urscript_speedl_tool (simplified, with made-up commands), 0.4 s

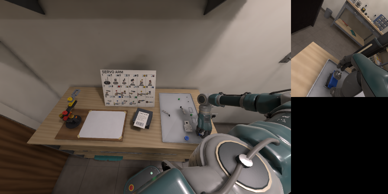R 366 636 242, 0 100 -5, -3 -5 -100, 54, tips 15 12 125, 24 81 125, 6 82 126, -10 41 66, -22 39 59. Base. Head -29 50. Camera 690, 0 77 64, 100 0 0

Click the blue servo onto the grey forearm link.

speedl(in_tool([0.000, 0.000, 0.019, 0.01, 0.01, 0.01]), a=5)
rq_move(113)
set_thumb([0.001, 0.005, 0.000])
set_index([0.000, -0.004, 0.000])
set_middle([0.000, -0.004, -0.001])
set_ring([0.000, 0.000, 0.000])
set_little([0.000, 0.000, 0.000])
set_base([0.000, 0.000, 0.000])
set_head([0.00, 0.00])
